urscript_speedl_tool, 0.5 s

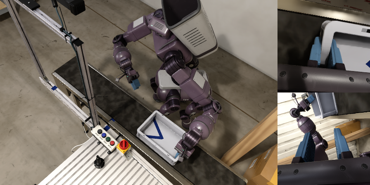R 58 1220 886, 44 32 -84, -15 95 28, 40. L 315 1292 438, -25 93 -28, -76 -1 65, 14. Camera 1346, 5 82 57, 100 -6 0

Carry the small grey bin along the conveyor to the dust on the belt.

speedl(in_tool([0.005, 0.001, -0.024, 0.01, 0.01, 0.01]), a=5) # right
rq_move(145) # right
speedl(in_tool([0.001, -0.005, 0.002, 0.01, 0.00, -0.02]), a=5) # left
rq_move(111) # left
